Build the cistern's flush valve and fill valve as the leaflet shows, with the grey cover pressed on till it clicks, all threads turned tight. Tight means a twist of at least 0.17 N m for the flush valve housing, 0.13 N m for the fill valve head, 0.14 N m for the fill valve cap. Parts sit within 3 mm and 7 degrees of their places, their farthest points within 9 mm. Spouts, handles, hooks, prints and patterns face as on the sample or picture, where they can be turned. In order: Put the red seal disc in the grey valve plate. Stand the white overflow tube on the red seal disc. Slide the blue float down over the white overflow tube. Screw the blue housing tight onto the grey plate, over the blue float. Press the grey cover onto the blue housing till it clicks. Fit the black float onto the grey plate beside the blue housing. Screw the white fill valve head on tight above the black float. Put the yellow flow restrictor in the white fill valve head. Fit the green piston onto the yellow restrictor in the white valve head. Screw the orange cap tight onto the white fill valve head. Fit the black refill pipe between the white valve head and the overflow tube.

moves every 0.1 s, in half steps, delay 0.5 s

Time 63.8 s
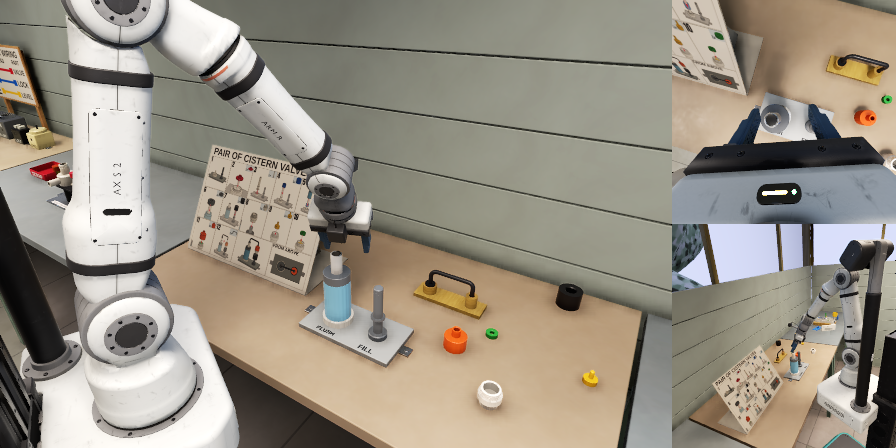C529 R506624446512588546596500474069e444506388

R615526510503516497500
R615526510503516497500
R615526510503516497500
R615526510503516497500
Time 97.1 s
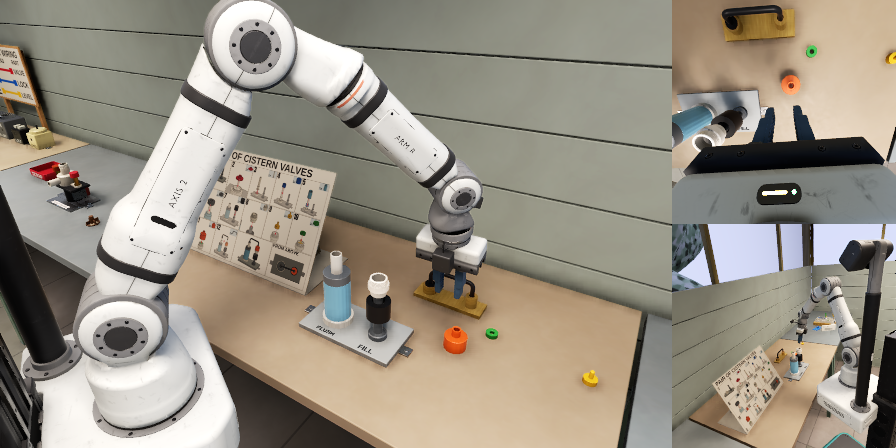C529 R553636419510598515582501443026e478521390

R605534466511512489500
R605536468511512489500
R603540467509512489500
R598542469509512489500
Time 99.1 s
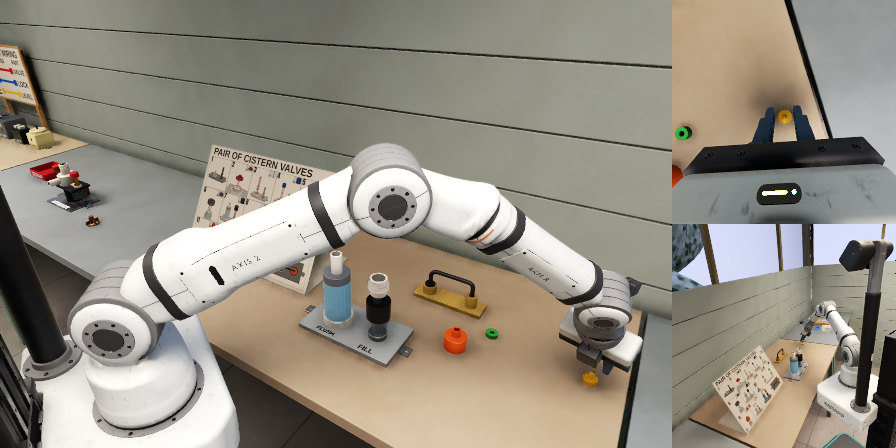C529 R612664400533589531567501426026e513562378

hold
hold
hold
hold
hold
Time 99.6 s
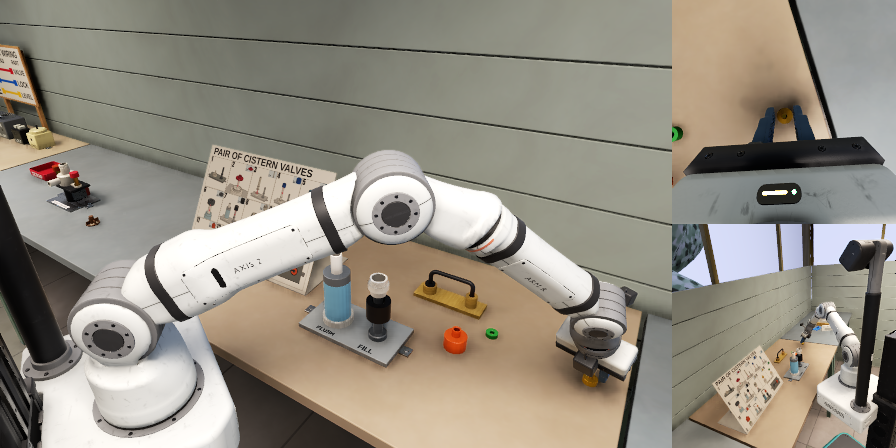C529 R611667399533589531567501426026e514563378

hold
hold
R500488500500500500496
R495474502
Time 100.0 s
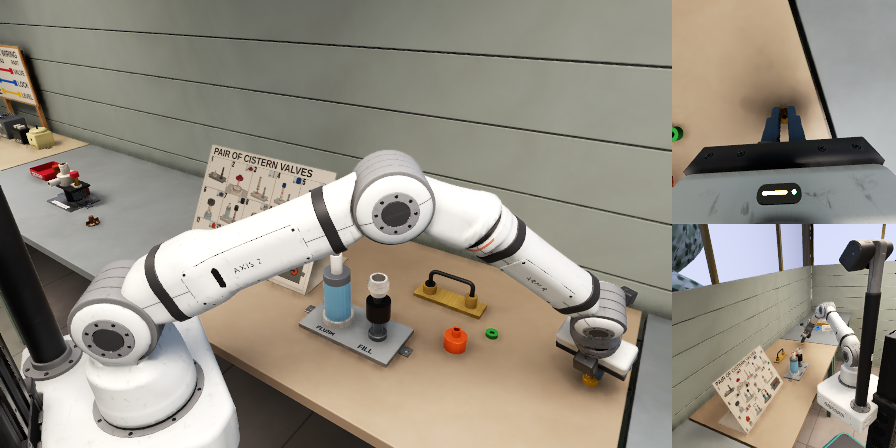C529 R611666399533589531567501426007e514563378

R477458508500496500500
R456450516500492500509
R434442522500490500500
R417442528500490500500
R407444530500490500500
R407448530500490500500
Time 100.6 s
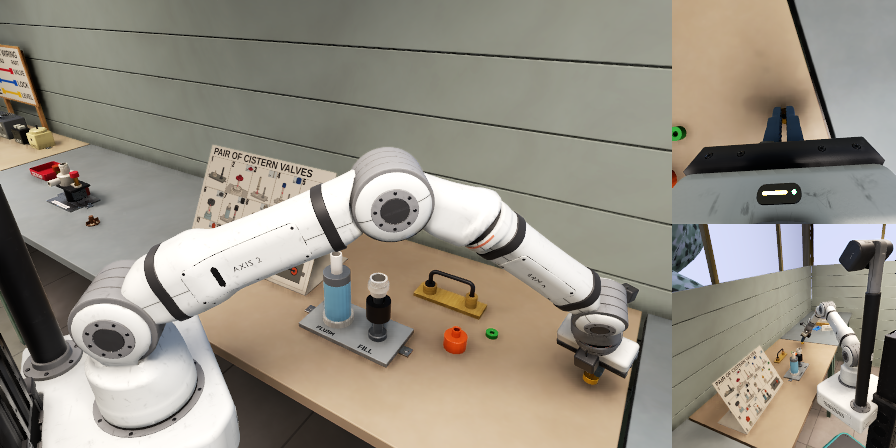C529 R611663400533589532568501426006e512559378

R407450530499490502500
R406452532499490502500
R404452533499488502500
R404452531501488503500
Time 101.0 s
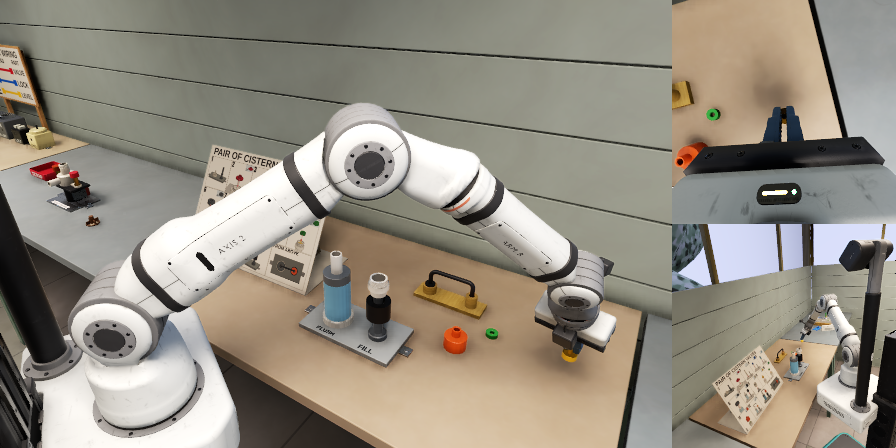C529 R596651405532589534572500431007e501541380

R405452529501490503500
R406454532500490500500
R405454534500490500500
R404454533499490502500
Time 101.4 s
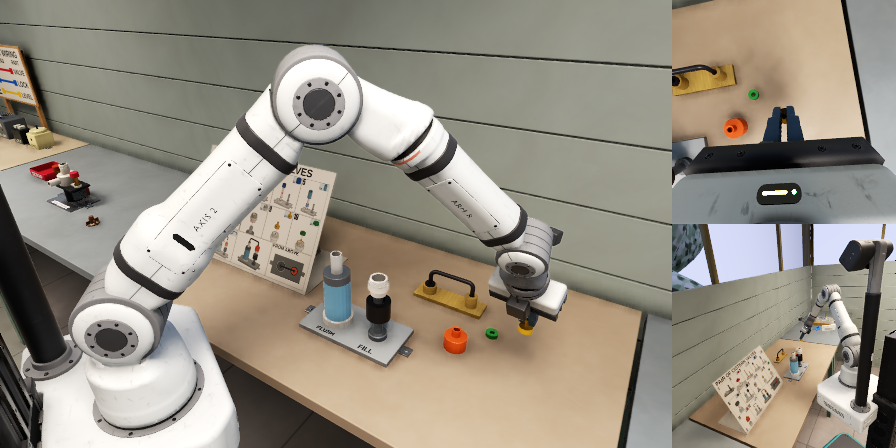C529 R574639412529589536578500437007e486527383

R404456531499490502500
R402458532500488500500
R401464534502488501500
R402470532501488503500
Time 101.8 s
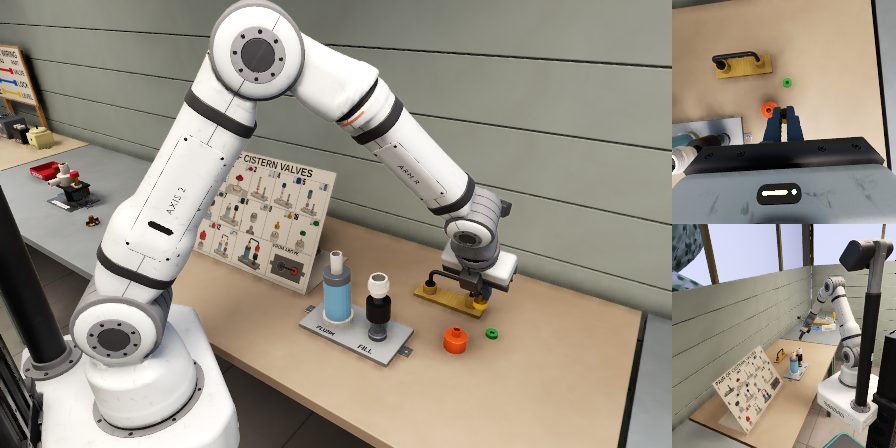C529 R557631418527589538582500442007e470515384

R407488530499486502500
R419504527500486500500
R447518519500490500500
R475524509501494503500
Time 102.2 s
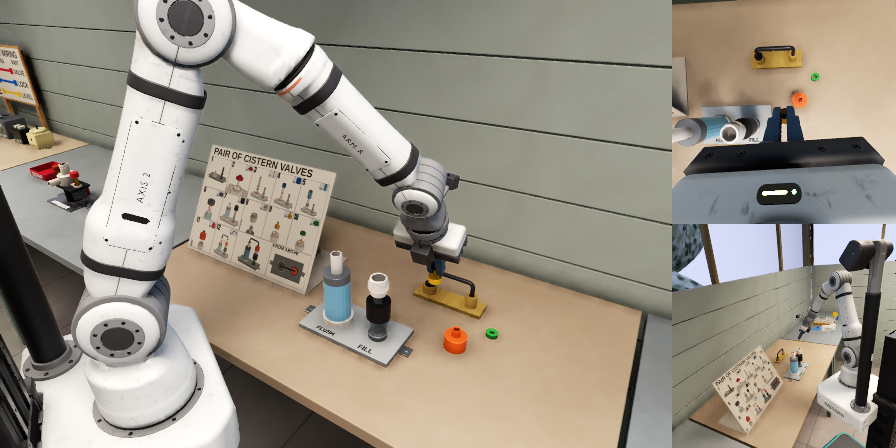C529 R536621425524589539586500449007e451507383

R495520502
R500508500
hold
hold
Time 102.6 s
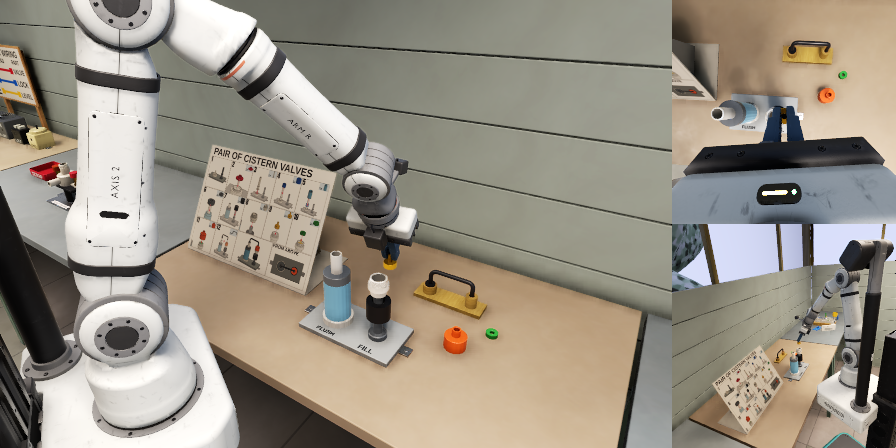C529 R518620431520589541590500457007e441505382

R503508499
R503514499
R500518500
R500520500
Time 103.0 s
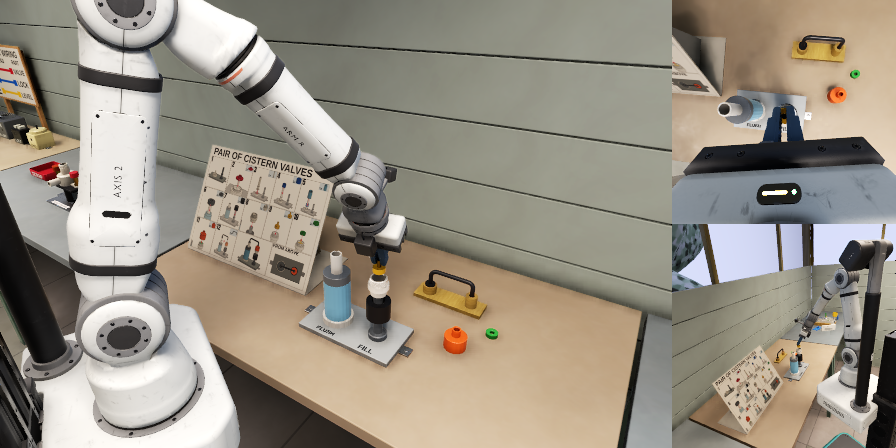C529 R516623431518589542591501458007e443505383

R500520500
R500520500
R500518500
R500516500
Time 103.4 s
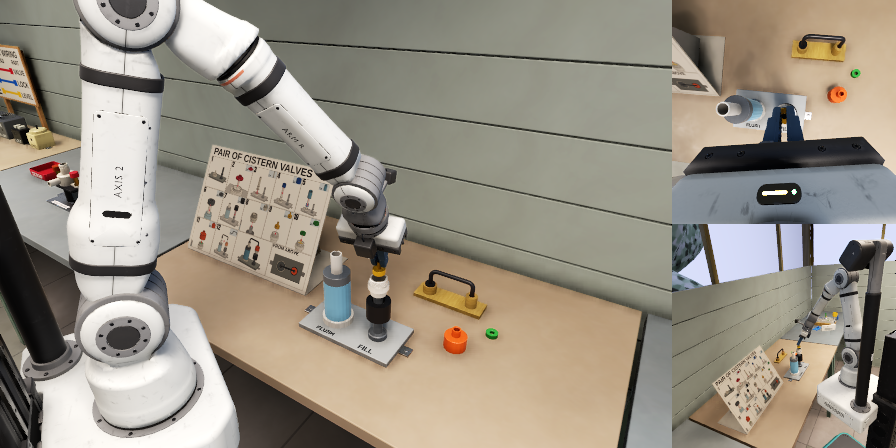C529 R516625431518589542591501458007e445506384

R500510500
hold
hold
R500500500498500499513
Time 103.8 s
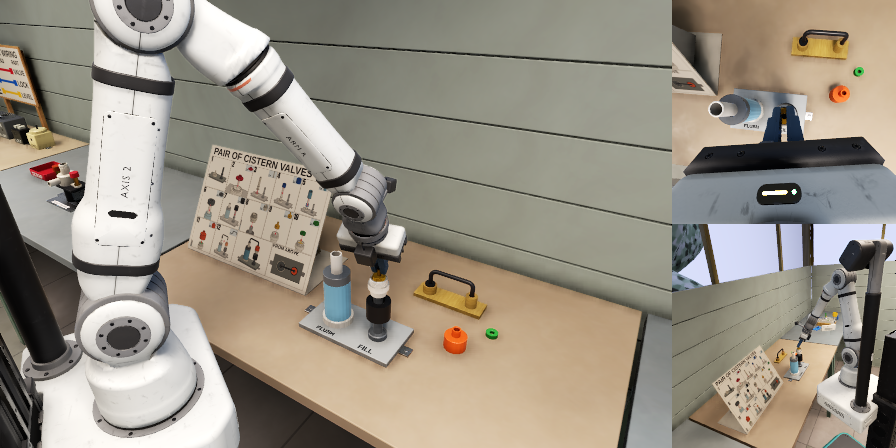C529 R516629431518589542591501458007e448507385

hold
hold
hold
R501498498502500501523
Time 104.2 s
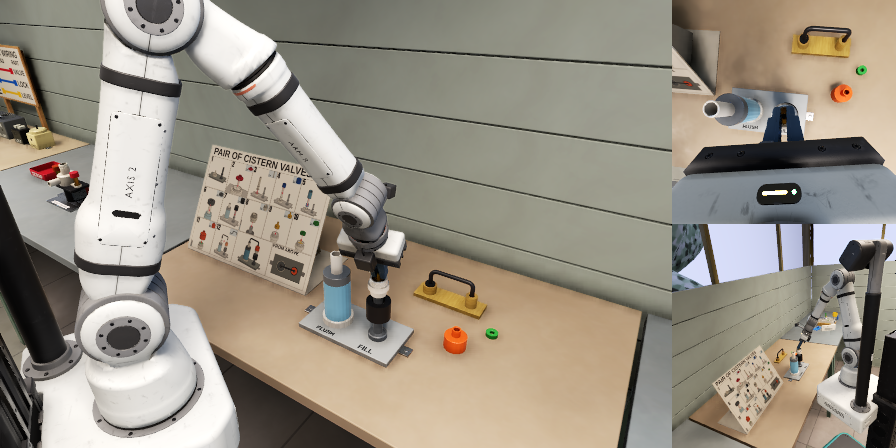C529 R516631431518589542591501458007e449507385

R500486500
R503474499
R509470499
R523478501498502499500
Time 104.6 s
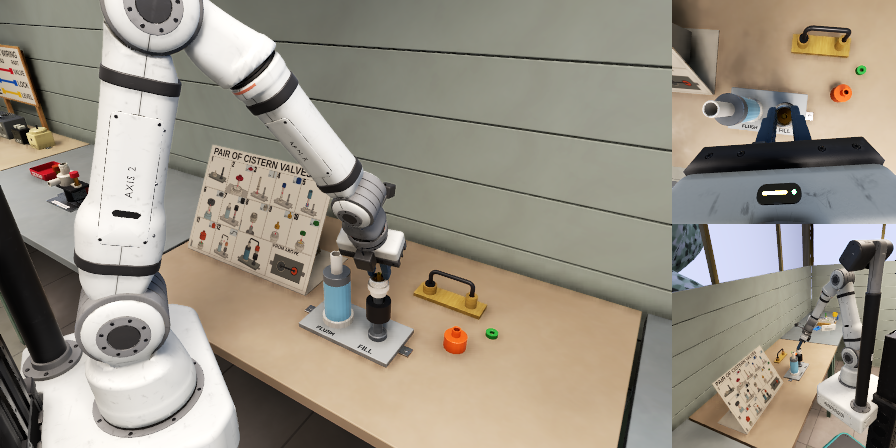C529 R516631431519589541591500458020e449507385

R551502502498506499500
R575526503500508500500
R591544501500508500500
R595552501500506500500
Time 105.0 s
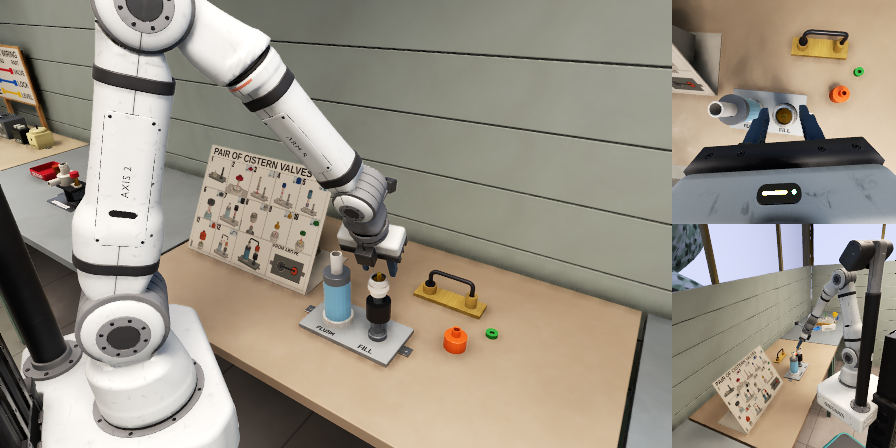C529 R517626431518589542591501458043e446506384

R594556503498506499500
R594558503498508499500
R594560503500508500500
R593558500500508500500
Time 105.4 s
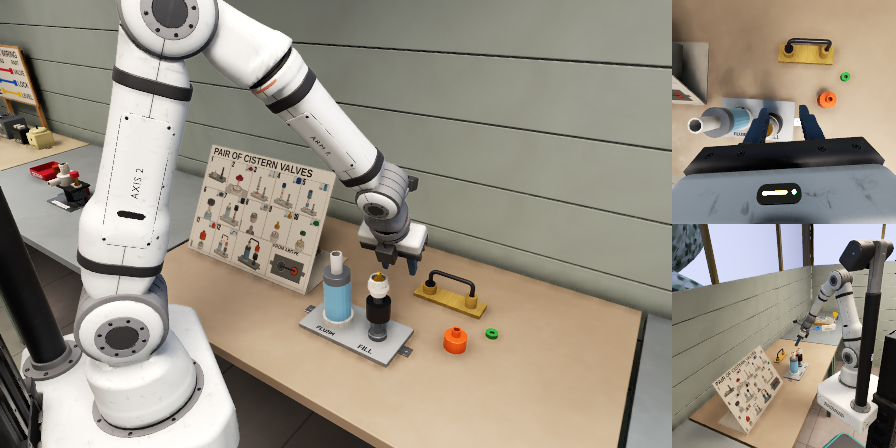C529 R531630432520589541589501454043e458510387

R592560502500508500500
R590562503498508499500
R584564501498508499500
R574560501
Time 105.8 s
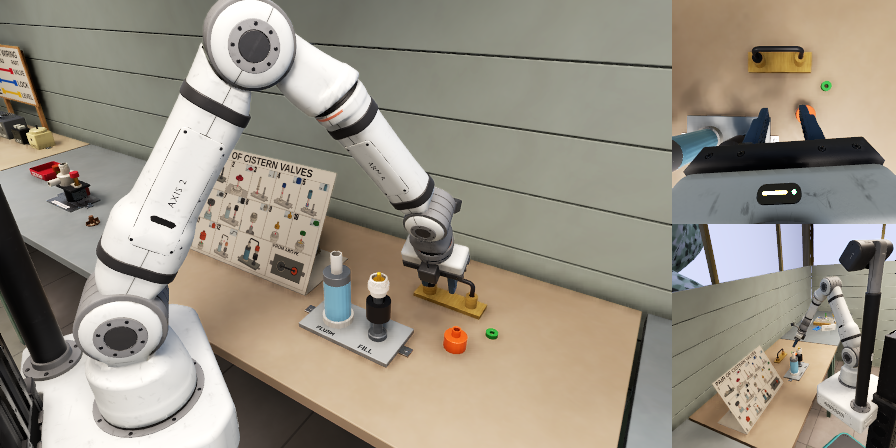C529 R551643432522590539586501450043e477521391

R549548501501504498500
R525534502501504498500
R510516502
R502506501
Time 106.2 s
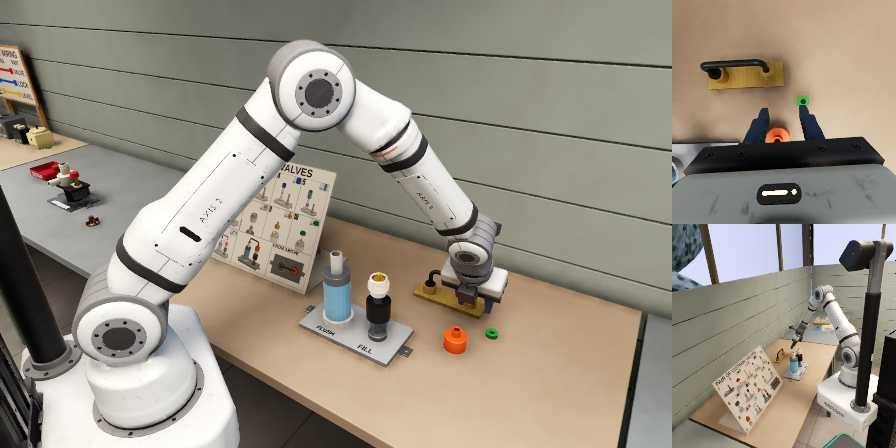C529 R571658432523590536583501445043e493535394

R500500500
hold
hold
hold
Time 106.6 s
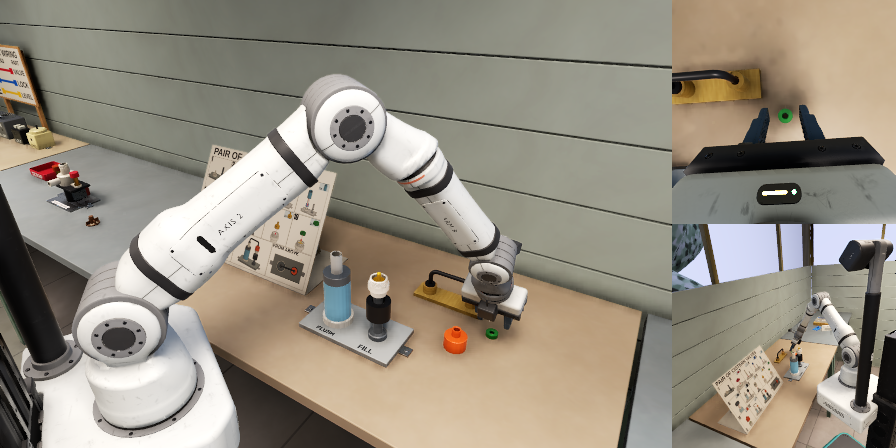C529 R576664433524590536582501443043e500543395

R498512499
R498524499
R499532497
R499528497
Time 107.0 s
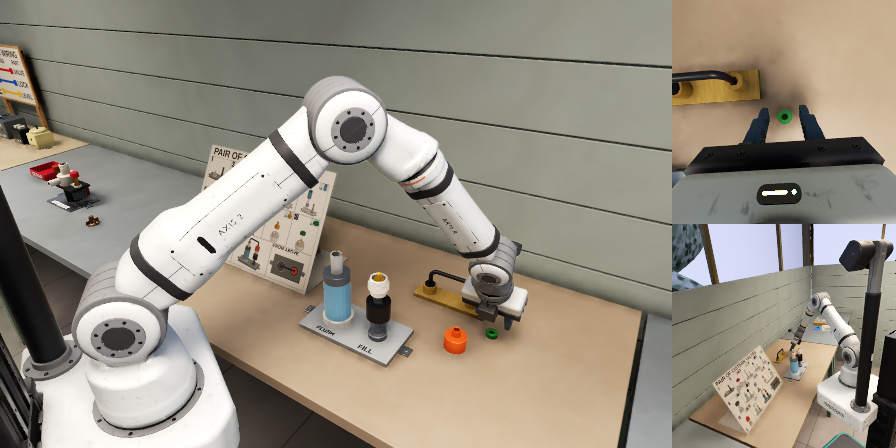C529 R576664433525590536582500443043e500543395

R498518499
hold
R500500500
R500500500500500500479
hold
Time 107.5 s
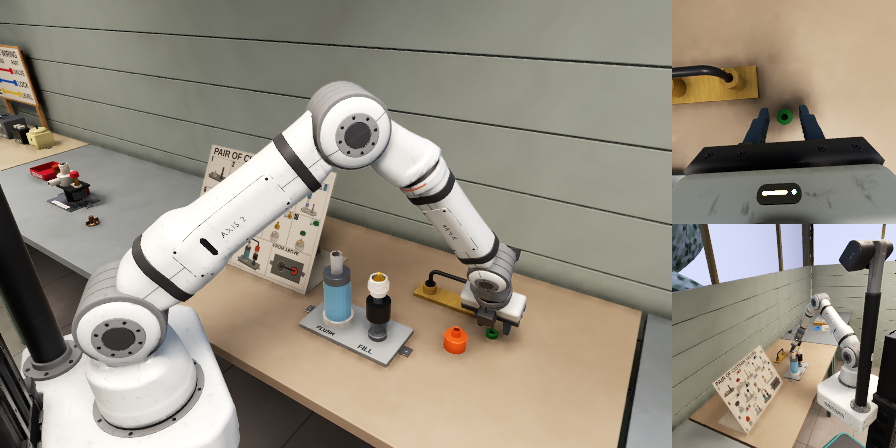C529 R576669432525590536582500443043e502546396

hold
hold
hold
hold
hold
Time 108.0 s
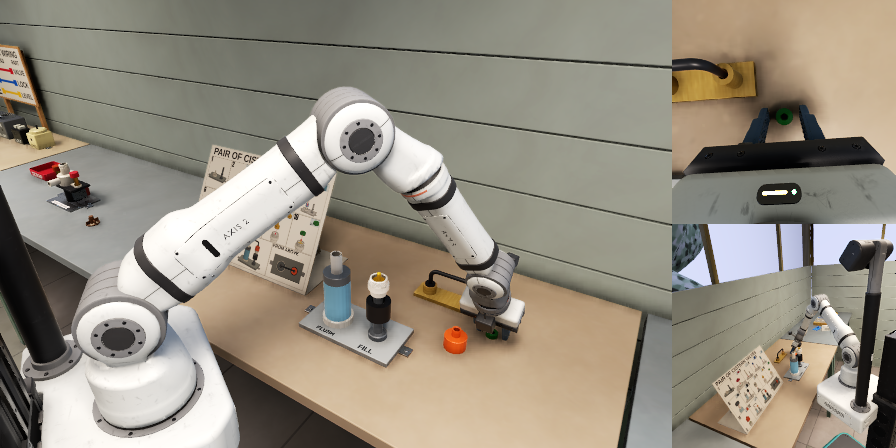C529 R576670432525590536582500443043e502547396

hold
R500484500
R498466499
R494438500500498500500
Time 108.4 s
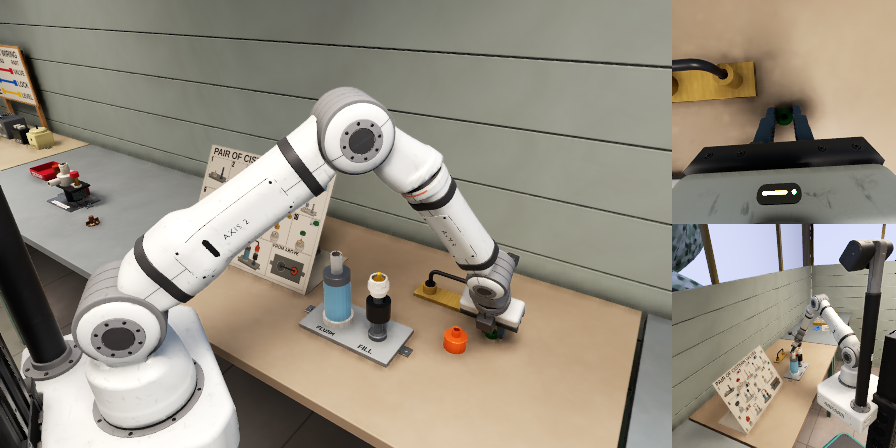C529 R576670432525590536582500443024e502547396

R487416499499496502500
R476400501500494500500
R459400500500492500500
R440408499500492500500
R426420499500492500500
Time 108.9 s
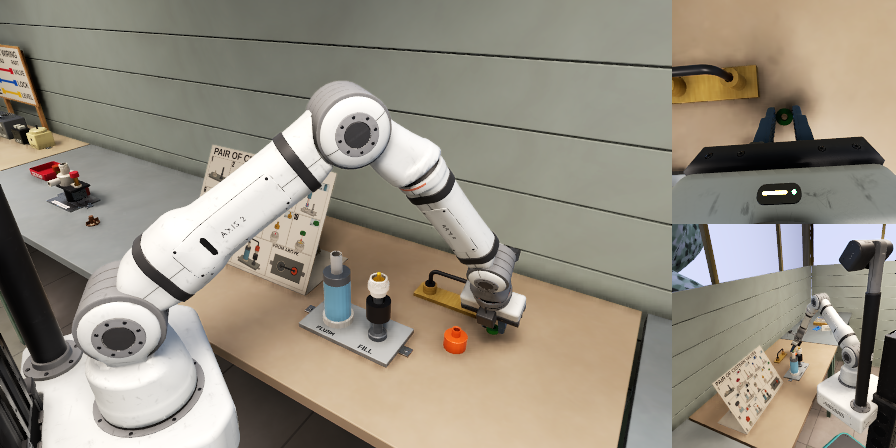C529 R575664432524590537583501444024e499543395

R413434500500492500500
R405444499499494502500
R399454497499494502500
R397460498500494500500
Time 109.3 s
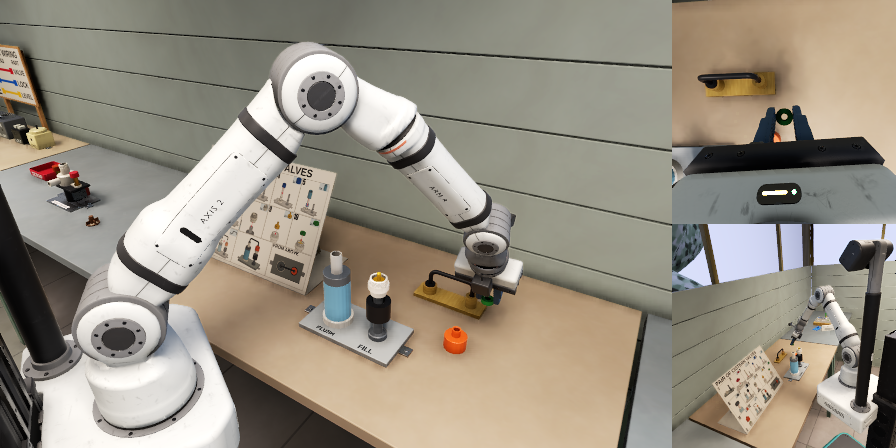C529 R568643432523590538585500448024e486528392

R394466499502494501500
R394468499501492503500
R397474498499492502500
R405482499499494502500
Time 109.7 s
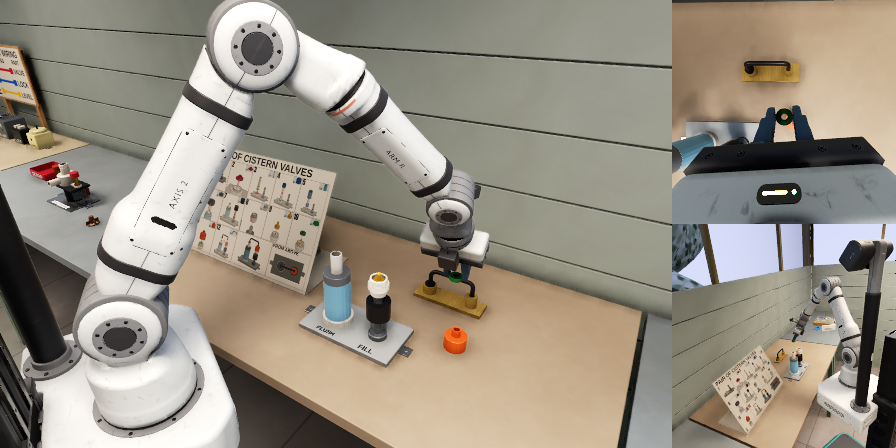C529 R548631432521590538588500452024e469516389

R431498499500496500500
R461508501500496500500
R485510500
hold
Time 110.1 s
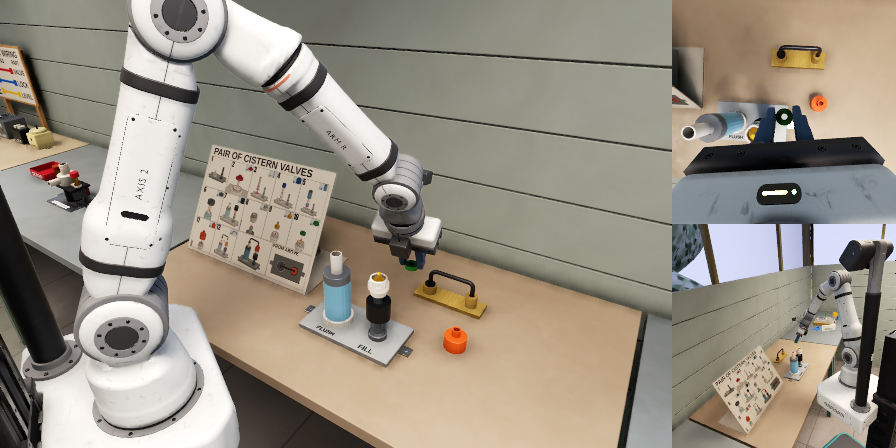C529 R526624432519590540590500456024e451507385

hold
hold
hold
hold
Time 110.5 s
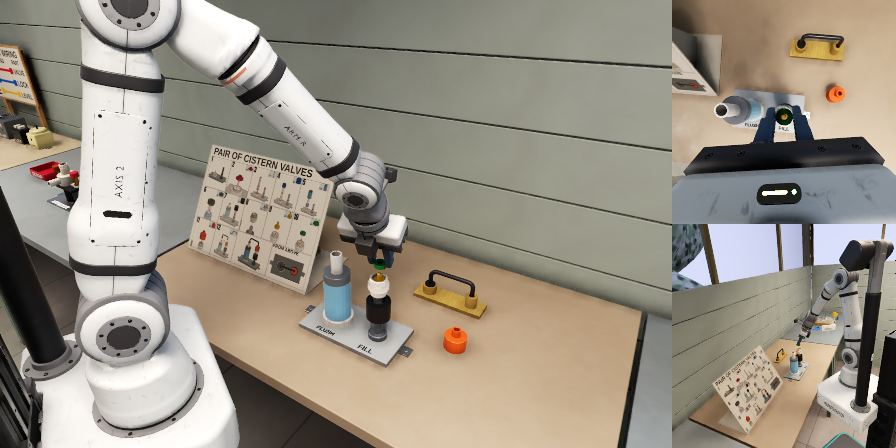C529 R516624432518590540591500458024e444505384

R500506500
R500512500
R500516500
R500516500
R500518500
R500518500
